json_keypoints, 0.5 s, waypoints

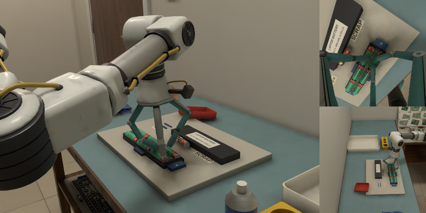R 310 -501 24, 9 -3 -100, -93 34 -10, 27, tips 0 -20 168, 17 10 167, -17 11 168. Base. Camera -209 -922 372, 73 60 -31, 62 -78 -5
{"arm": {"points": [299.0, -497.7, 143.8, 332.1, -509.5, 26.7, 288.4, -493.5, 22.1], "thumb": [0.0, -19.8, 167.8], "index": [17.2, 9.7, 167.1], "middle": [-16.7, 10.5, 167.6]}, "base": [0.0, 0.0, 0.000]}

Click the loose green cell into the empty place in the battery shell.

{"arm": {"points": [297.9, -496.8, 130.9, 331.2, -508.6, 13.8, 287.1, -492.4, 9.1], "thumb": [0.0, -19.6, 167.0], "index": [16.8, 9.0, 166.5], "middle": [-16.7, 10.6, 167.5]}, "base": [0.0, 0.1, 0.000]}
